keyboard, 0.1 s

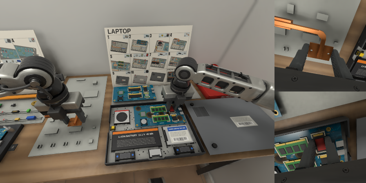R 158 411 299, 0 100 0, 100 0 9, 21. L -227 357 204, 0 100 0, 99 0 10, 48. Base. Head -6 46. Camera 441, 0 72 70, 100 0 0

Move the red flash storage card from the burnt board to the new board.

R> r9 x5 L> x6
